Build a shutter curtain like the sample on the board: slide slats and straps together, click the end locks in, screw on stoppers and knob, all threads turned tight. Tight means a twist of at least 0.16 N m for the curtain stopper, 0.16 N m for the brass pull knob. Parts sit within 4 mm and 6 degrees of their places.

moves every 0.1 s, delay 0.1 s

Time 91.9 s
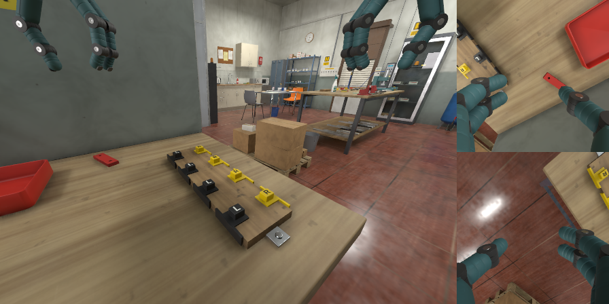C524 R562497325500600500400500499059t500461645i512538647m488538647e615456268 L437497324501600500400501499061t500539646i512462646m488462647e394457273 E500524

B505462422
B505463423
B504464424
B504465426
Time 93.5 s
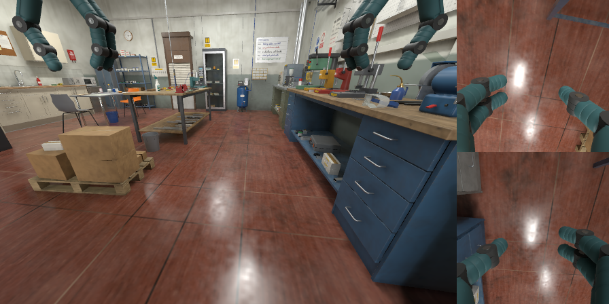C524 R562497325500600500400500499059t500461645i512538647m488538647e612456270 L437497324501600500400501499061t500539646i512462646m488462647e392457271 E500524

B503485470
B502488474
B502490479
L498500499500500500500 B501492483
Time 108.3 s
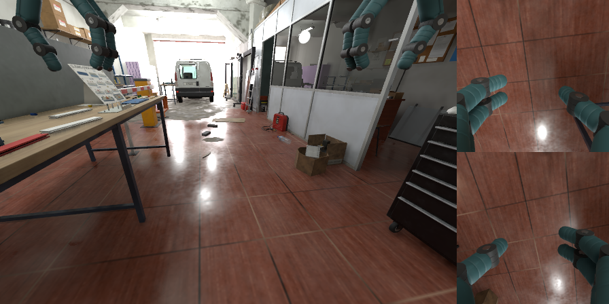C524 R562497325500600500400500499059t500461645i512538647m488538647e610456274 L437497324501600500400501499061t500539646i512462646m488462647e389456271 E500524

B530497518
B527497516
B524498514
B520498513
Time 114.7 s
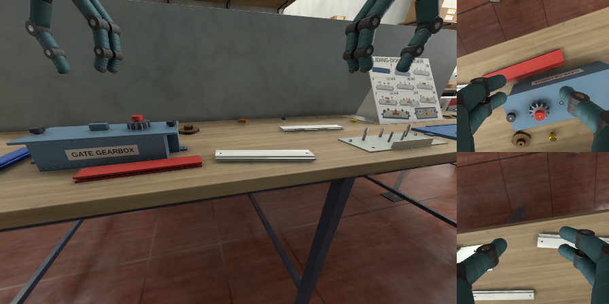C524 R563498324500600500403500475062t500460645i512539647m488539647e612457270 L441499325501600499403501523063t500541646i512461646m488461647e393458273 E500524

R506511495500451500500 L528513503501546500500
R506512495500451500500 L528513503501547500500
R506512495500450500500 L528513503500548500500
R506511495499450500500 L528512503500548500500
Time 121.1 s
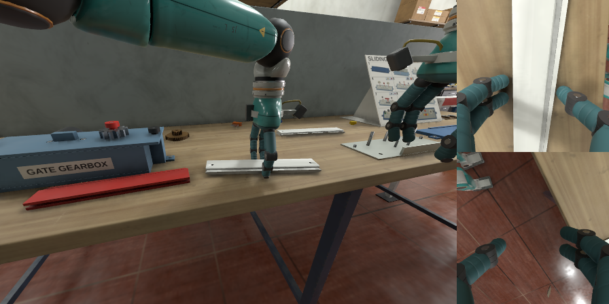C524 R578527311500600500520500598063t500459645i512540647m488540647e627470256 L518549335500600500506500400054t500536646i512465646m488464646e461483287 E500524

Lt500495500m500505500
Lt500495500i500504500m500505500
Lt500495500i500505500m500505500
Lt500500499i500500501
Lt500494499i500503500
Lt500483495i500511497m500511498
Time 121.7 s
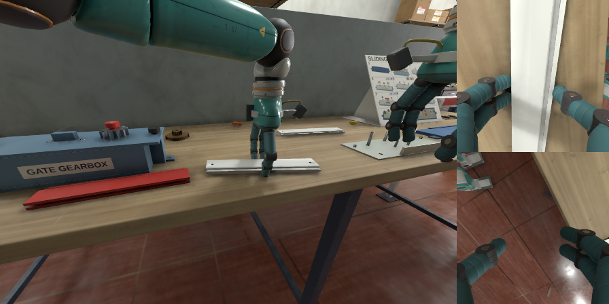C524 R578526311500600500520500598063t500459645i512540647m488540647e627470256 L518549335500600500506500400046t500532646i512469647m488469646e461483287 E500524

Lt500473491i500519495m500518495
Lt500473490i500521494m500521494
Lt500473490i500522494m500522494
hold
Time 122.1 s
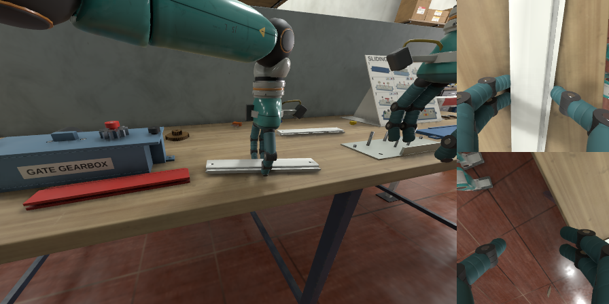C524 R578526311500600500520500598063t500459645i512540647m488540647e627470256 L518549335500600500506500400042t500529645i512469646m488469646e461483287 E500524

hold
L500490500
L500481499500499500500
L497478498500492500500
L493480495499483500500
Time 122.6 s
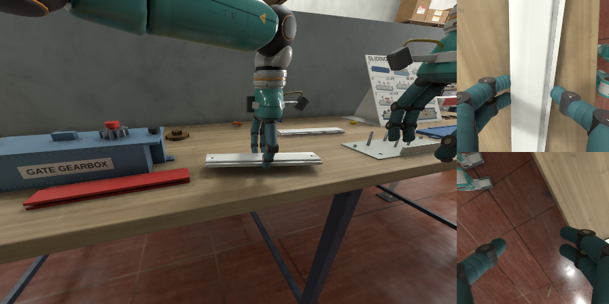C524 R578526311500600500520500598063t500459645i512540647m488540647e627470256 L517542334500600500511500401042t500529645i512469646m488469646e459479288 E500524

L488484491499471500500
L484487488500459500500
L482489487500454500500
R498499500 L482488487499452500500
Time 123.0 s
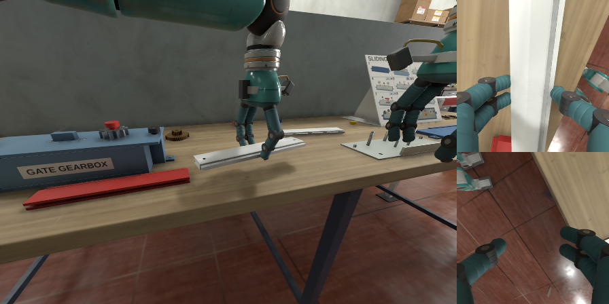C524 R578526311500600500520500598063t500459645i512540647m488540647e627470256 L510535329500600501569500427042t500529645i512469646m488469646e448477290 E500524

R490498500 L482489486499452501500
R479496500 L482489486499453501500e477500500
R466494500 L482489486499453500500
R456492499 L482489487499452500500
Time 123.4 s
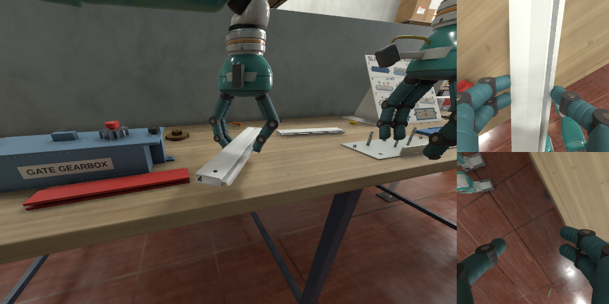C524 R569525311500600500520500598063t500459645i512540647m488540647e623471261 L503531323500600501598500482042t500529645i512469646m488469646e437476290 E500524

R451491499 L482489487499452500500
R451491499 L482488486499452500500
R453491499 L482489486499452501500
R458492499 L482490486499452501500
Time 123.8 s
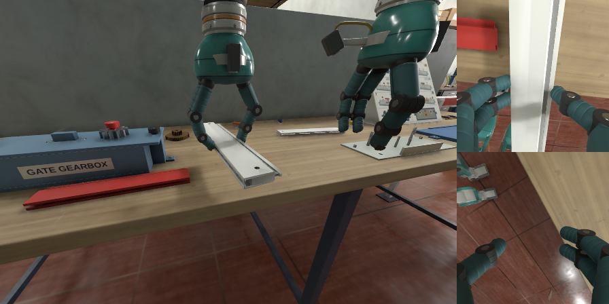C524 R548521311500600500520500598063t500459645i512540647m488540647e611472273 L496526317500600500586500552042t500529645i512469646m488469646e427475289 E500524

R467494500500499500500 L482492486499452500500
R479496500 L483494486499453500500
R490498500 L483496486499452501500
L483498486499452501500
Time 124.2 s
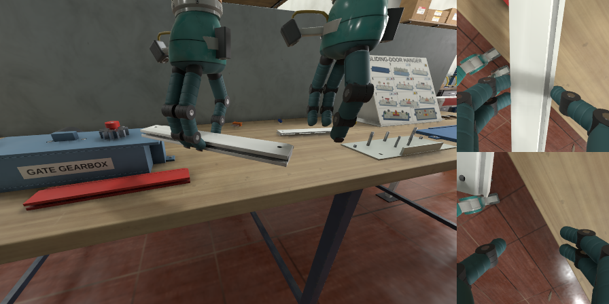C524 R538519311500600500519500598063t500459645i512540647m488540647e603472279 L487523310500600500521500598042t500529645i512469646m488469646e418474287 E500524

L482499487499453500500
L482499487500453500500
L483498487500454500500
L484498487499457500500
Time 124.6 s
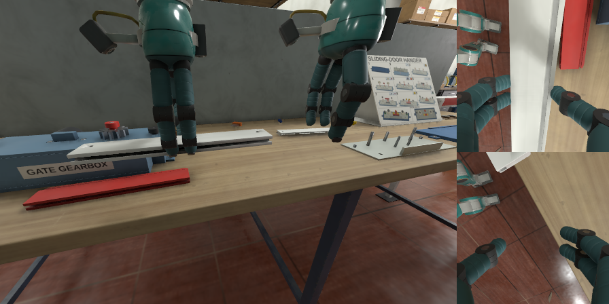C524 R538519311500600500519500598063t500459645i512540647m488540647e603472279 L479523304500600500453500588042t500529645i512469646m488469646e409474284 E500524

L488499490499466500500
L492499494499478501500
L496500497499489501500
hold
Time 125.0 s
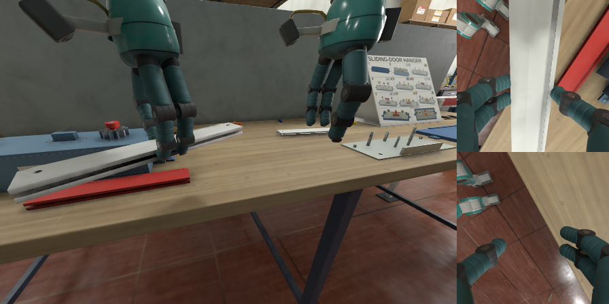C524 R538519311500600500519500598063t500459645i512540647m488540647e603472278 L476523301500600500430500571042t500529645i512469646m488469646e405474282 E500524

L500500500
L500499500500500500500
hold
B500500501
Lt500474491i500523493 B500503508
B500509520
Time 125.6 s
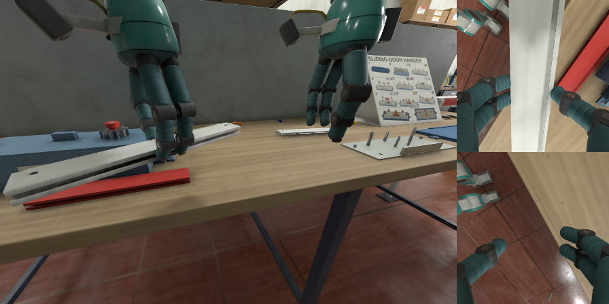C524 R538519311500600500519500598063t500459645i512540647m488540647e603472279 L476523301500600500430500571042t500529645i512470646m488469646e405474282 E500524

B499516535
B499522548
B499526559
L499500500 B499529566
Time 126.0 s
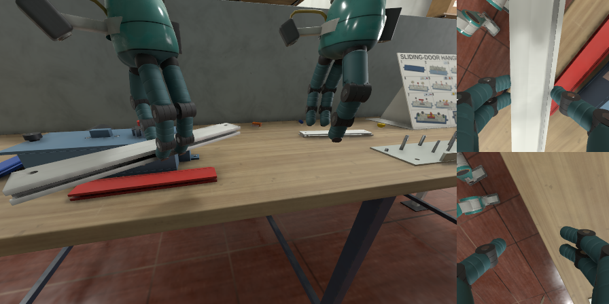C524 R538519311500600500519500598063t500459645i512540647m488540647e603472278 L476523301500600500430500571042t500529645i512470646m488469646e405474282 E500524

B499531570
B498531571
B498530570
B498528564
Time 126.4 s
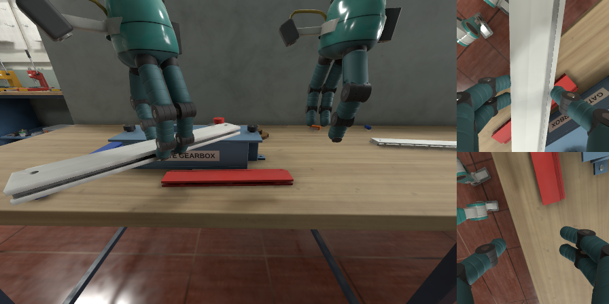C524 R538519311500600500519500598063t500459645i512540647m488540647e603472278 L476523301500600500430500571042t500529645i512470646m488469646e406474282 E500524

R501500499 B499524556
B499519545
B500514532
B500508518
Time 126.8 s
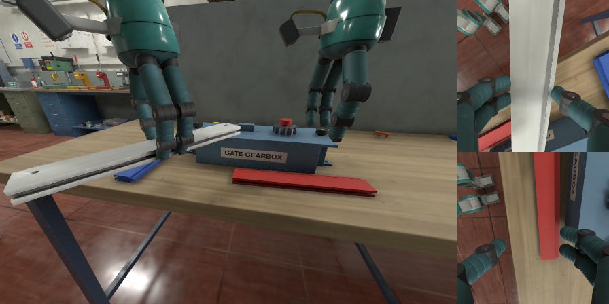C524 R538519311500600500519500598063t500459645i512540647m488540647e603472279 L476523301500600500430500571042t500529645i512470646m488469646e406474282 E500524

hold
hold
hold
hold
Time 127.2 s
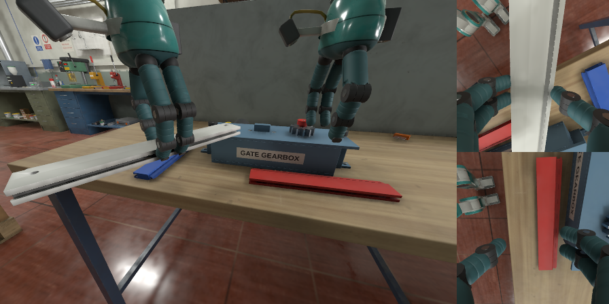C524 R538519311500600500519500598063t500459645i512540647m488540647e603472279 L476523301500600500430500571042t500529645i512470646m488469646e405474282 E500524

hold
hold
hold
hold
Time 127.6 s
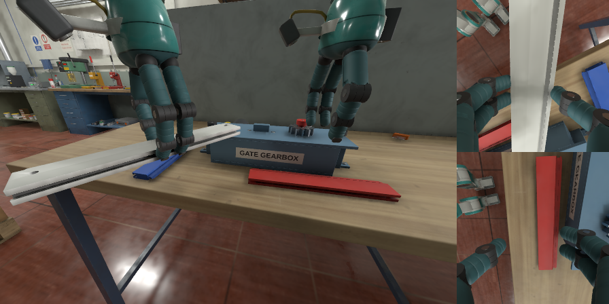C524 R538519311500600500519500598063t500459645i512540647m488540647e603472279 L476523301500600500430500571042t500529645i512470646m488469646e405474282 E500524

R500508500
R500517500
R501525499
R501527500
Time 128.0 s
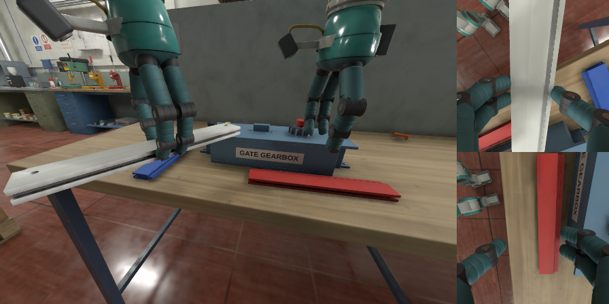C524 R538526311500600500519500598063t500459645i512540647m488540647e604476278 L476523301500600500430500571042t500529645i512470646m488469646e405474282 E500524

R501523500
R501516500
R500508500
hold
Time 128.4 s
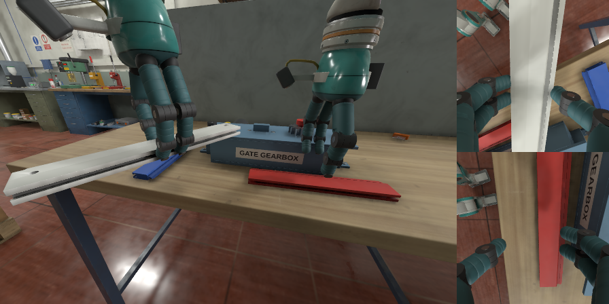C524 R538533311500600500519500598063t500459645i512540647m488540647e604479278 L476523301500600500430500571042t500529645i512470646m488469646e405474282 E500524

hold
R501503499t500496500i500504500m500504500
R502506499t500487500i500512500m500513500
R503509500t500486500i500514500m500514500
R504511500
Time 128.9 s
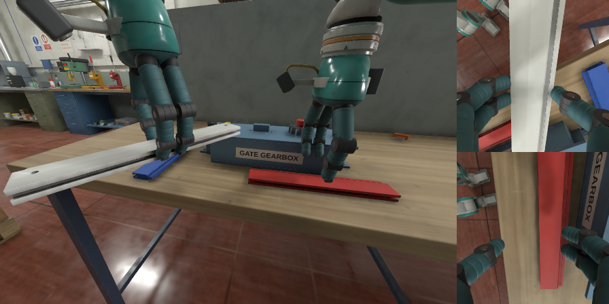C524 R539535310500600500519500598077t500452645i512546647m488547647e605481277 L476523301500600500430500571042t500529645i512470646m488469646e405474282 E500524

R504513500501501500500
R504513499
R504512499
R503510500
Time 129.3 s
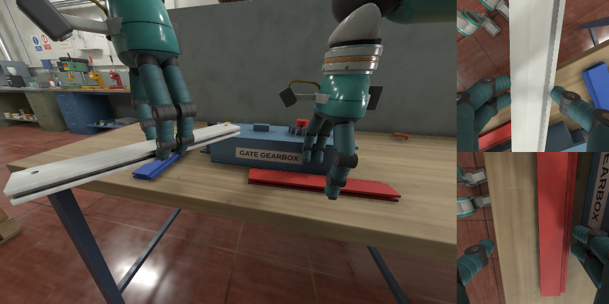C524 R541541310500600501520499598091t500445645i512554647m488554647e606483276 L476523301500600500430500571042t500529645i512470646m488469646e405474282 E500524

R502507500
R501506500
R501507500
R500509499
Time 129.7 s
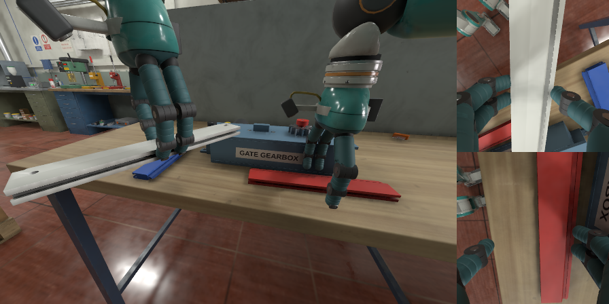C524 R541544310500600501520499598092t500445645i512554647m488554647e606485275 L476523301500600500430500571042t500529645i512470646m488469646e405474282 E500524

R499507496
R498504493
R497502489
R497501486
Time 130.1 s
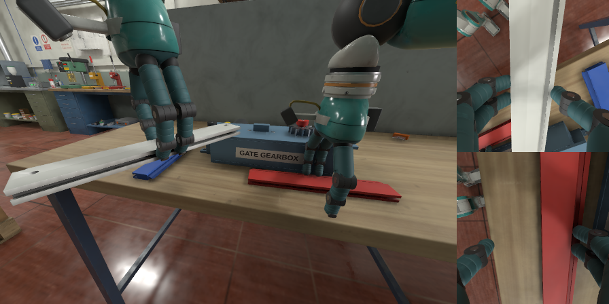C524 R541546308500600501520499598092t500445645i512555647m488554646e607486275 L476523301500600500430500571042t500529645i512470646m488469646e405474282 E500524

R497501485
R497500486i500499500
R498498490m500499500
R499494495t500508500i500500499
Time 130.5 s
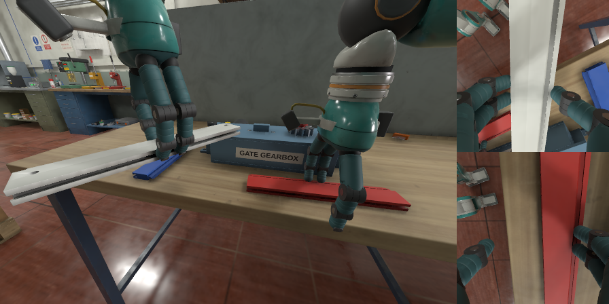C524 R539546302500600501520499598092t500445645i512555647m488555646e608486274 L476523301500600500430500571042t500529645i512470646m488469646e405474282 E500524

R500488502t500512500i500501500
R501485508i500501500
R502490512
R503495514t500503500
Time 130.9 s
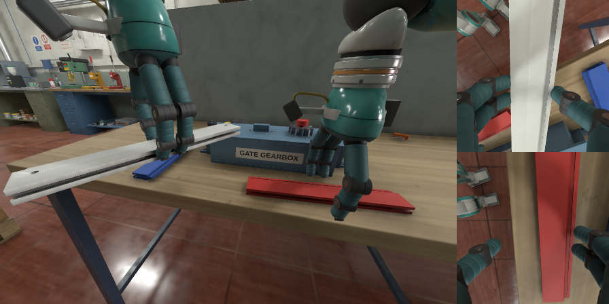C524 R540541304500600501520499598081t500456645i512555646m488554646e608484275 L476523301500600500430500571042t500529645i512470646m488469646e405474282 E500524

R503497515t500492500i500499500m500498500
R503497513t500499501i500493501m500492501
R501499507t500496500i500496500m500496500
R500500502t500506500i500489500m500490500
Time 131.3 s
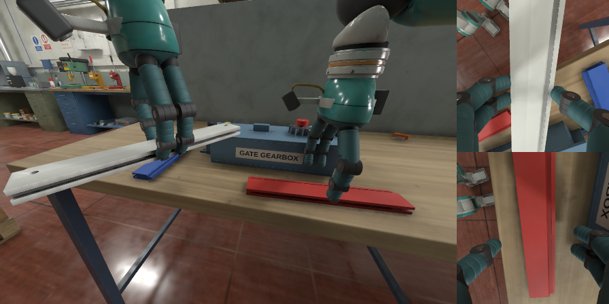C524 R541540309500600500520500598081t500453646i512552647m488550647e606483275 L476523301500600500430500571042t500529645i512470646m488469646e405474282 E500524

Ri500489500m500495500 Lt500475492m500522493
Rt500500499m500495500
Rt500498500i500495500m500495500
Rt500499500
